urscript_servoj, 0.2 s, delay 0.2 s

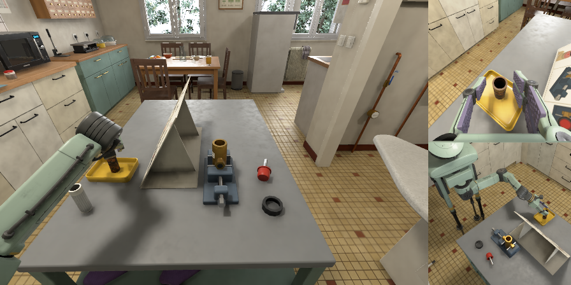R joints -93 87 71 108 -53 -79 127, 717 436 113, 58 51 -63, 66 -75 0, 54. Torso joints 575. Base. Camera 245 12 484, 83 11 -55, 13 -99 0
servoj([-1.6288, 1.5242, 1.2312, 1.8813, -0.9179, -1.3732, 2.2159])
rq_move(141)
set_torso([0.575])
set_base([0.000, 0.000, 0.0000])

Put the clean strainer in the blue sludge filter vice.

servoj([-1.7088, 1.5738, 1.1276, 1.9941, -1.0151, -1.4968, 2.1782])
set_base([0.000, 0.000, 0.0001])
